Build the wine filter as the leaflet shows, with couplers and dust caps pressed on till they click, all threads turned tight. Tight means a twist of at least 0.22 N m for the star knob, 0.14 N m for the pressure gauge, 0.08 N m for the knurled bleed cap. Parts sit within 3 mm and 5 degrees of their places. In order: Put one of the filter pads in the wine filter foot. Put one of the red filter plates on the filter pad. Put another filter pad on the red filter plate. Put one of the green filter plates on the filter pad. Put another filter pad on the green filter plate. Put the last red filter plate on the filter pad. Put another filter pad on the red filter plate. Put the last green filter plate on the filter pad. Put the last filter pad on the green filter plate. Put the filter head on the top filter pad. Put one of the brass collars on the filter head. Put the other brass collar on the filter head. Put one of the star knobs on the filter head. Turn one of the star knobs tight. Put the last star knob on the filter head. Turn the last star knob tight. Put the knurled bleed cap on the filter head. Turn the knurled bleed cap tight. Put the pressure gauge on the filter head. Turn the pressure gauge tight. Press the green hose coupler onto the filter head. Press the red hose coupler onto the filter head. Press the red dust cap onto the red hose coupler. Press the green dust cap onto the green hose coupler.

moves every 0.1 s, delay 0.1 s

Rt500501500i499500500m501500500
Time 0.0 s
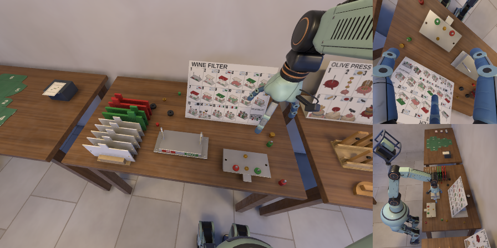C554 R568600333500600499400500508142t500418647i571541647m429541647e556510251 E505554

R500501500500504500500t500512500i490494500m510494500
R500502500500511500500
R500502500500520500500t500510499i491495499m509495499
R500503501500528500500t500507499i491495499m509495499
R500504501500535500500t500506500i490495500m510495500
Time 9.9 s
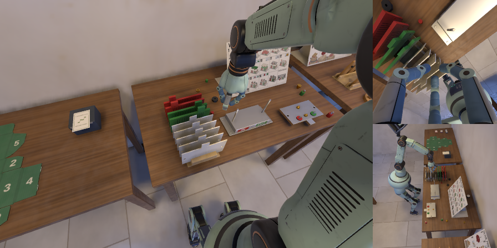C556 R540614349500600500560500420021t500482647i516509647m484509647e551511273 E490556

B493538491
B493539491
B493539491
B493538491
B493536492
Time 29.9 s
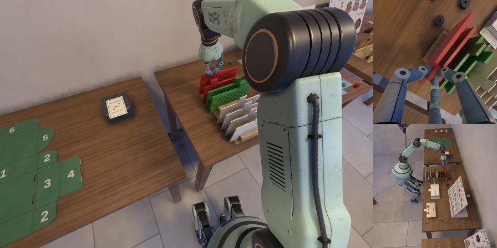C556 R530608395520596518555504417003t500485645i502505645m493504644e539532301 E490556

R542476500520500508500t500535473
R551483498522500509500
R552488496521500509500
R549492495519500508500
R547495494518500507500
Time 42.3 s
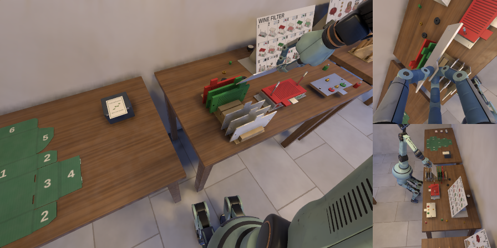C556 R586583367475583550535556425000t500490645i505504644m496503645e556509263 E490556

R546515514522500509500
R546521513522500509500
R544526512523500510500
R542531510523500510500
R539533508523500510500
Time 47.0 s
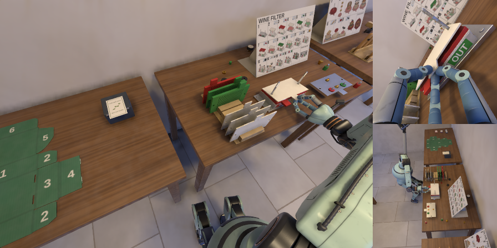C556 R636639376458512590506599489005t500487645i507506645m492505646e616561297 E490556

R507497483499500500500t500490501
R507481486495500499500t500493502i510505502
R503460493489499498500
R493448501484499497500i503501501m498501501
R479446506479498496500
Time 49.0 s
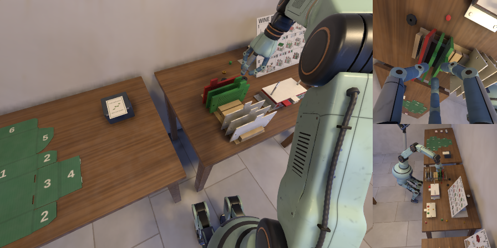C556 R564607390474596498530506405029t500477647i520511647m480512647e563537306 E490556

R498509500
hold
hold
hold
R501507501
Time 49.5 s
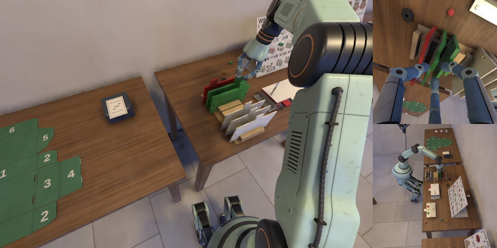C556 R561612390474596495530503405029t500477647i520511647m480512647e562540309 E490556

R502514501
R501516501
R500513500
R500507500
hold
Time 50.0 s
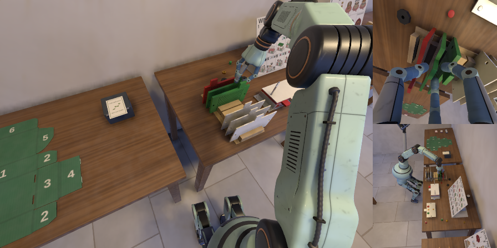C556 R562619391474596495530503405029t500477647i520511647m480512647e563541310 E490556

hold
Rt500505500i495497500m505497500
hold
Rt500506500i495497500m505497500
Rt500505500i495497500m505497500
Rt500506500i495497500m505497500
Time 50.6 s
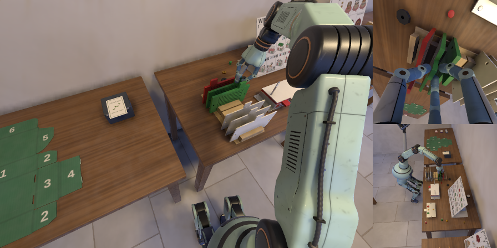C556 R562619391474596495530503405019t500483647i515508647m484509647e563541310 E490556

Rt500500499i495497499m506496499
R500501500t500499499i494497499m506495499
Ri499500499m506495499
Rm505495499
Rm506495499
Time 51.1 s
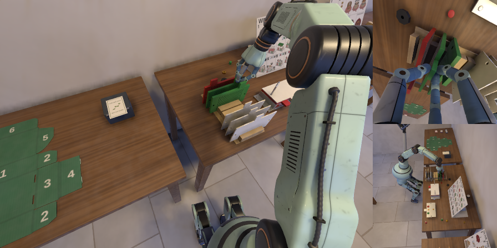C556 R562619391474596495530503405011t500482647i509506646m491507648e563541310 E490556

Rt500509496i491494495m510493493
Rt500524487i472484479m528483476
Rt500536474i462478459m538476455
Rt500538470i461477453m539475450
hold
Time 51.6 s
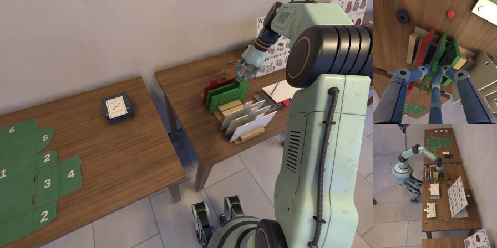C556 R562619391474596494530503405003t500485646i506504644m497505645e563541310 E490556

Rt500537471i461477454m537475451
Rt500536472
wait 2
R500485500
R500469500
R500459500501501501500
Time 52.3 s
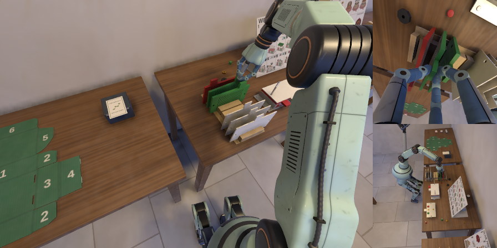C556 R562615391474596494530502405003t500485645i506504644m497505645e563541310 E490556

R501456500
R504452499502500502500
R509451497505500503500
R519455495509500505500
R530462493514500507500
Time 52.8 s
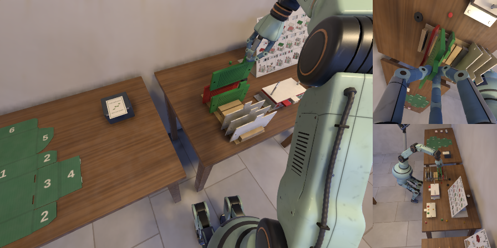C556 R565589390471596500529509405002t500486645i506504644m497505645e564536306 E490556

R541477491518500509500
R548490490521500511500
R550502492521500511500
R551509493521500510500
R551514494522500510500
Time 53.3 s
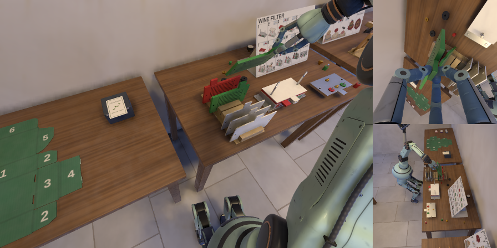C556 R588582387454583533524547415003t500486645i506504644m497506645e573525292 E490556

R552517494522500511500
R550519495521500511500
R548520496521500510500
R547522497522500511500
R548523497522500511500
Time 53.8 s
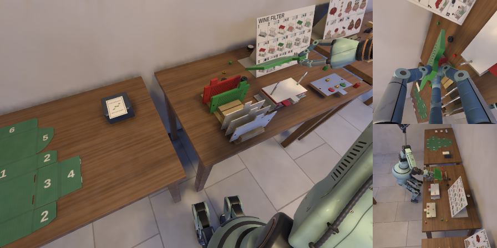C556 R615591385441552561511580442003t500486645i506504644m497506645e589530290 E490556

R546524498522500511500
R545526498523500511500
R542526499522500511500
R538525500520501511500
R529522501516501509500
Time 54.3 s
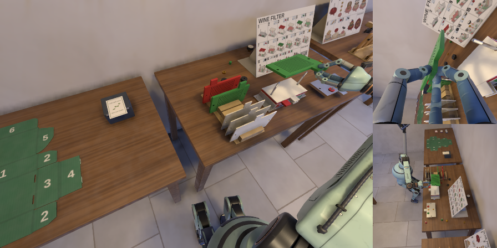C556 R640604385434511574492597479003t500486645i506504644m498506645e614555294 E490556

R520518500512500506500
R509510500506500503500
R503504500502501502500
hold
hold
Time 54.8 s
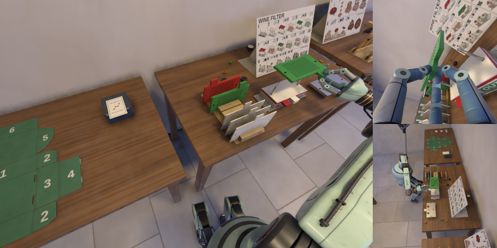C556 R648610385434496575485599493003t500486645i507504644m498506645e623574295 E490556

R499510500499500501500
R499520499497500501500
R499521499
R499517499499500501500
R500512500
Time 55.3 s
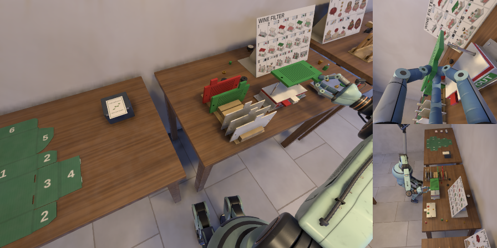C556 R647617384435497576484598490003t500486645i507504644m498506645e624577296 E490556

R500509500
R500507500
R500506500
hold
R500501500
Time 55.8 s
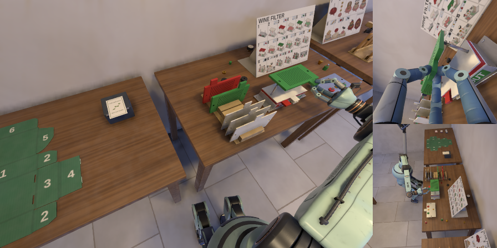C556 R647622384434497576484598489003t500486645i507504644m498506645e624580296 E490556

hold
hold
R500511500499500500500
R500522499
R501526500499500499500
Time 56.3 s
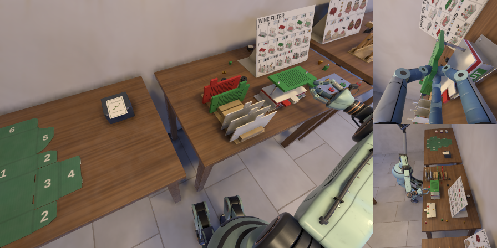C556 R647625385434499576484598488003t500486645i507504644m498506645e625582296 E490556

R501525500498500499500
R500521500
R500517500
R500514500501501501500
R500511499
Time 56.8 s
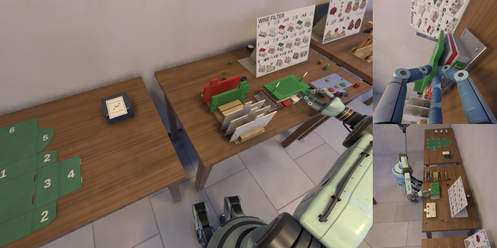C556 R647637384434501576485598486003t500486645i507504644m498506645e626591297 E490556

R500506499501500500500
R500502500
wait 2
Rt500520489i476486481m523484480
Rt500501500i499500500m501500500
Rt500498500i501501500m498501500
Rt500497500i502501500m497501500
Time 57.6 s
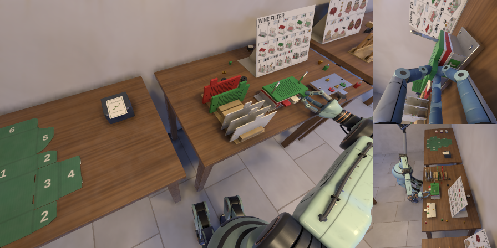C556 R647640384435500576485598488005t500485645i508505645m497507646e626594297 E490556

Rt500498499
hold
Rm500499499
hold
R501500497502500498500t500503500
R503500493504500495500t500504500
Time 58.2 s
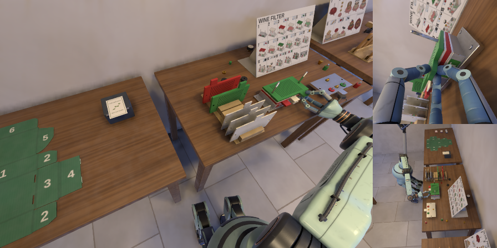C556 R647640384435500576485598488010t500482645i510506645m495508645e626594297 E490556

R505500490506500492500t500504500
R506500488507500491500i500500499
R506498486506500493500m499499499
R507496483504500495500
R506484486498500495500t500498500i504502501m492503501
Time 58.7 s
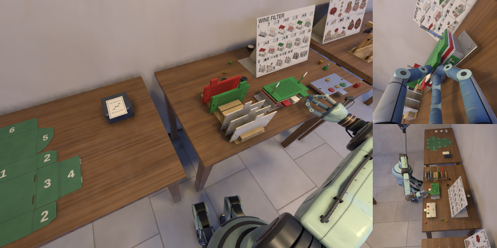C556 R650639378435500576499600499007t500486645i510506644m494507644e628591294 E490556

R504463492492501493500t500497501i505502502m491502502
R494449496486502491500t500497501i505502502
R482447496482502489500t500498501m496500501
R469451493480502487500t500498501m498500501
R457461490479503486500i501501500
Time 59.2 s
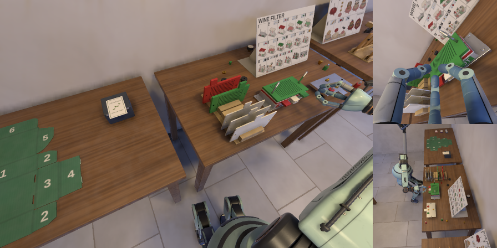C556 R647618374440527575514596477018t500483646i515508646m485509646e621562291 E490556

R450470488478503486500m499500500
R447473488478503486500
R446475489478503486500
R445479489479502487500
R445484489479502487500
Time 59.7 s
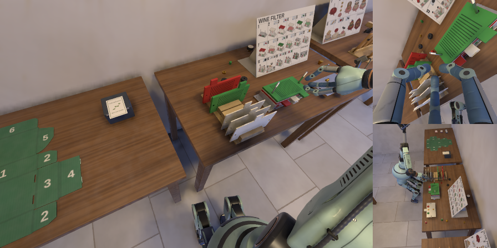C556 R619604367457568559534573441020t500482647i516509646m484509646e588524283 E490556

R444489489478503487500
R444495489479503487500
R444500489480503488500
R446504489480503488500
R448508489481503489500
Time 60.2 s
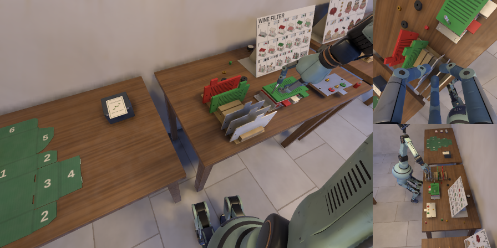C556 R589601359479593529543535417020t500482647i516509646m484509646e562512272 E490556

R449510490482503489500
R451511490483502489500
R462515492486502492500
R479520496492502496500
R492518498
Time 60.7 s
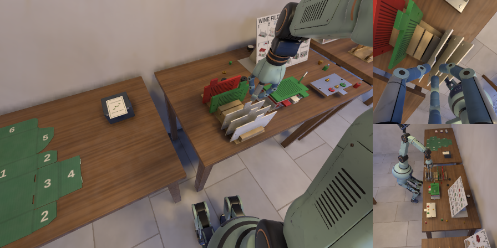C556 R565608353499600501543501410020t500482647i516509646m484509646e554512272 E490556

R498509499499500500500
hold
hold
R500508499
R499516499
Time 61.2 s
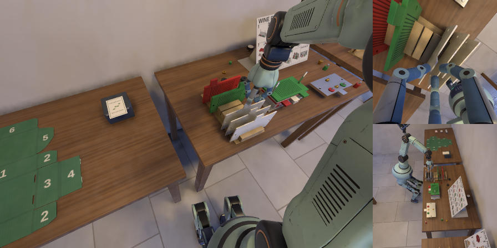C556 R564612353500600500543500410020t500482647i516509646m484509646e553513275 E490556

R499517499
R500514500
R500509500
R500503500
hold
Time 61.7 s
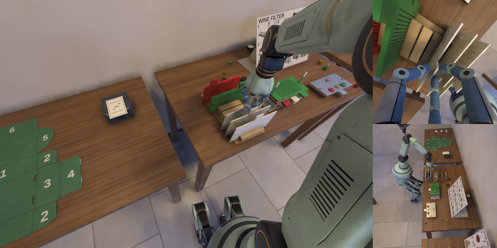C556 R564619353499600499543500410020t500482647i516509646m484509646e554514277 E490556

Rt500505500i496498500m504498500
hold
Rt500505500i496498500m504498500
Rt500505500i496497500m504498500
Rt500505500i496497500m504498500
Rt500505500i496497500m504497500
